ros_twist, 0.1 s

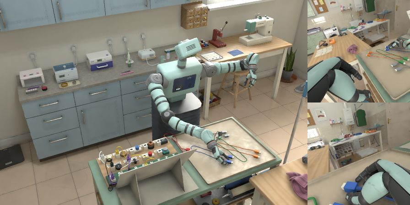R 797 -65 15, 60 60 -53, 71 -70 1, 17, tips 14 19 105, 13 60 105, 5 37 63. L 425 331 245, 0 -50 -87, -100 0 0, 16, tips 12 -20 105, 13 -59 105, 5 -37 62. Base. Camera 1851 -971 1320, -77 32 -55, 40 92 -2

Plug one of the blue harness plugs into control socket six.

right_twist: {linear: {x: 0.000, y: 0.003, z: 0.000}, angular: {x: 0.00, y: 0.00, z: 0.00}}
right_gripper: {position: 0.015}
right_thumb: {thumb_x: -0.001, thumb_y: 0.012, thumb_z: -0.003}
right_index: {index_x: 0.001, index_y: -0.018, index_z: -0.001}
right_middle: {middle_x: 0.000, middle_y: 0.000, middle_z: 0.000}
left_twist: {linear: {x: 0.000, y: 0.000, z: 0.000}, angular: {x: 0.00, y: 0.00, z: 0.00}}
left_gripper: {position: 0.016}
left_thumb: {thumb_x: 0.000, thumb_y: 0.000, thumb_z: 0.000}
left_index: {index_x: 0.000, index_y: 0.000, index_z: 0.000}
left_middle: {middle_x: 0.000, middle_y: 0.000, middle_z: 0.000}
cmd_vel: {linear: {x: 0.000, y: 0.000}, angular: {z: 0.00}}
